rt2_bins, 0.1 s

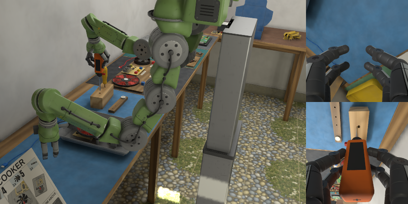R 606 -350 250, 2 -34 -94, 99 12 -2, 34, tips 17 -26 145, 18 25 145, -18 26 145, -18 -25 145. L 476 308 160, 20 -21 -96, -61 74 -29, 30, tips 19 23 147, 18 -23 147, -18 -23 146, -18 23 147. Base. Camera -193 1188 925, 27 -85 -46, -94 -33 6

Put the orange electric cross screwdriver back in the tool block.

0 129 126 126 128 128 128 216 128 128 128 128 128 128 128 128 128 128 128 128 128 128 128 128 128 128 195 128 128 128 128 128 128 128 128 128 128 128 128 128 128 128
